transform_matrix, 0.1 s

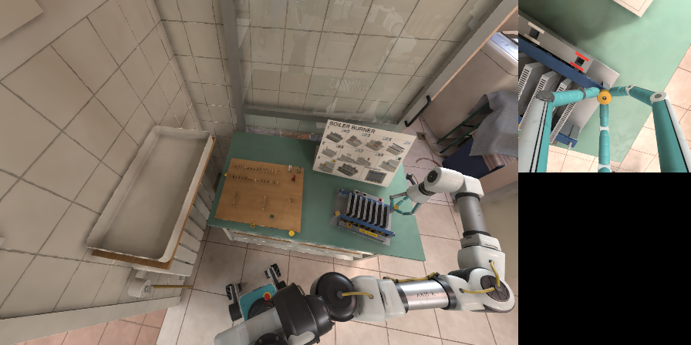R 224 -785 69, 0 -1 -100, -65 -76 1, 19, tips 0 -16 199, 13 7 199, -14 7 199. Base. Camera 155 -37 992, 47 -18 -86, -36 -93 -1
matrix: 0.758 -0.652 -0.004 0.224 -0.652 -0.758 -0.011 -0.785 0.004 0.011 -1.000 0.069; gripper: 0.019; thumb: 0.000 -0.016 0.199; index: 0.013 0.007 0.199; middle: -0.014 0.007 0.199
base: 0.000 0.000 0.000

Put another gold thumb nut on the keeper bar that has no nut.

matrix: 0.653 -0.757 -0.007 0.225 -0.757 -0.653 -0.009 -0.785 0.003 0.011 -1.000 0.065; gripper: 0.004; thumb: 0.000 -0.002 0.194; index: -0.007 -0.005 0.190; middle: 0.005 -0.004 0.191
